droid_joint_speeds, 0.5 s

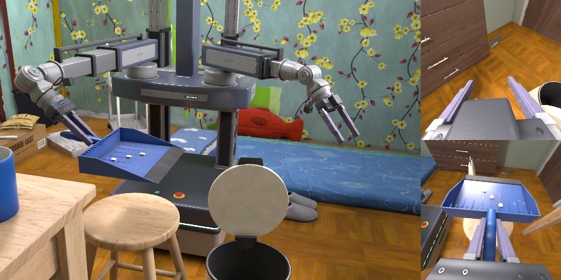R joints 6 119 134 49 -94 86, 701 -62 676, 0 75 -66, 100 0 0, 22. L joints 55 5 24 0 -44 -1, 394 663 668, 41 59 -70, 82 -58 0, 80. Torso joints 344. Camera 1692 503 1094, -92 -20 -35, -23 97 4

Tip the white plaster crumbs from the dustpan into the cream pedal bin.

[-0.23, 0.038, 0.038, -0.03, 0.04, 0.04, 1.00, 0.00, 0.000, 0.000, 0.00, 0.00, 0.00, 0.00, 0.000]
